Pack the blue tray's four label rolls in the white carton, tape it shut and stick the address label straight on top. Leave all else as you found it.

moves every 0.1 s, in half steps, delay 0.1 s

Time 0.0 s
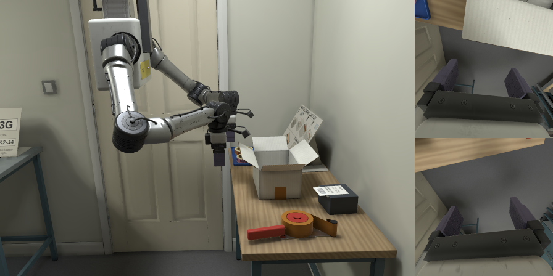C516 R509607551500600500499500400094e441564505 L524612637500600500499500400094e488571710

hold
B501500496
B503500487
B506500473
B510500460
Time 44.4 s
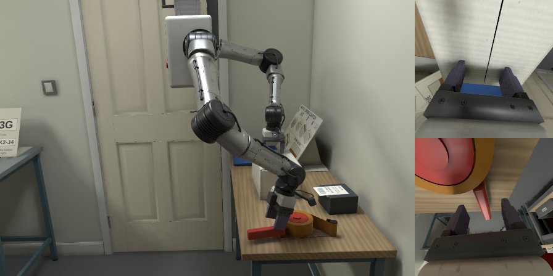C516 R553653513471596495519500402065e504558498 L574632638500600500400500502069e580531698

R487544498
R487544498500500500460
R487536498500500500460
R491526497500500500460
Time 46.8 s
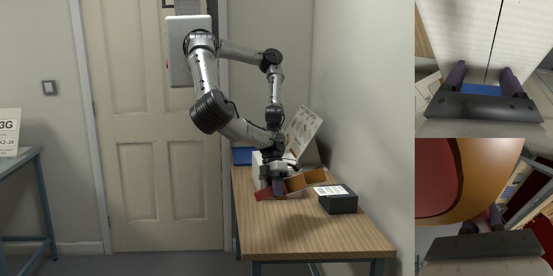C516 R555628518502583444556453432022e504549492 L574632638500600500400500502070e580531698

R523448520459458481500
R527452519459456481500
R529454518459456481500
R531458518459456483500
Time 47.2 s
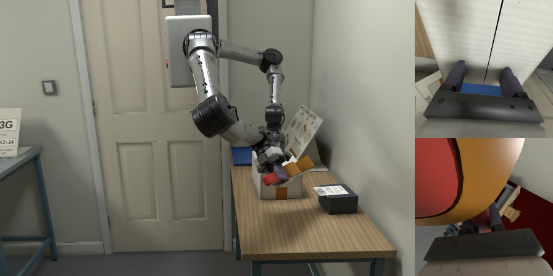C516 R561615523536557426565428476022e506553495 L574632638500600500400500502070e580531698

R532462517459458483500
R534466515459458481500
R534466515459456481500
R532466517459456483500
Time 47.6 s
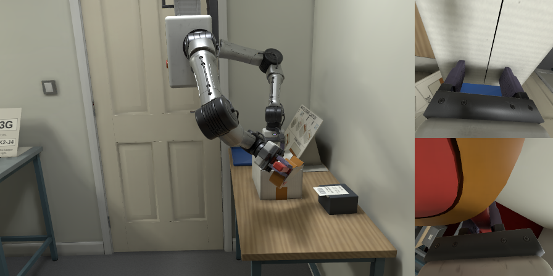C516 R567608526561531427558420514022e507554495 L574632638500600500400500502070e580531698

R534468517459456483500
R532468517459456483500
R531470520459458483500
R528476525459458483500
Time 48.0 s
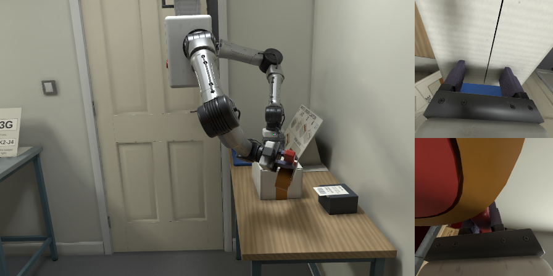C516 R574602530584502446537425555022e509552495 L574632638500600500400500502070e580531698

R524484530462460485500
R516498537467464487500
R508510541474472491500
R502514535481480493500
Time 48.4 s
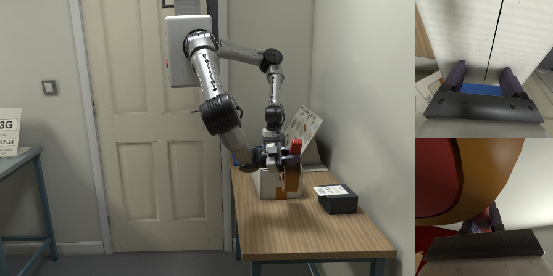C516 R579599536595480475509442581022e510551494 L574632638500600500400500502070e580531698

R501510523490488495500e511510509
R499506511
hold
hold
